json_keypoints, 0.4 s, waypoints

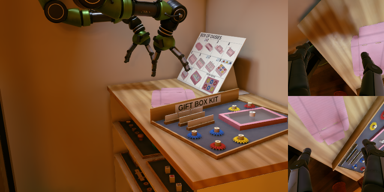R 628 -132 160, 17 -12 -98, 77 -60 21, 126, tips 0 -75 146, 12 74 147, -12 74 147. L 592 182 151, -7 6 -100, 79 -61 -9, 126, tips 0 75 145, 12 -74 147, -12 -74 147. Base. Camera 174 -1280 413, 27 92 -28, 96 -29 -3
{"right": {"points": [608.2, -117.4, 277.7, 571.7, -88.6, 145.1, 684.7, -176.0, 175.6], "thumb": [0.0, -74.9, 145.6], "index": [11.5, 73.6, 146.7], "middle": [-11.5, 73.6, 146.7]}, "left": {"points": [600.7, 175.3, 270.8, 649.8, 137.4, 144.8, 534.8, 226.5, 157.8], "thumb": [0.0, 75.2, 145.4], "index": [11.5, -74.1, 146.5], "middle": [-11.5, -74.1, 146.5]}, "base": [0.0, 0.0, 0.000]}

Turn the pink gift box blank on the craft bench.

{"right": {"points": [608.1, -117.3, 210.2, 571.6, -88.7, 77.6, 684.6, -176.0, 108.0]}, "left": {"points": [600.9, 175.8, 203.1, 649.7, 137.8, 77.0, 534.8, 227.0, 90.3]}}
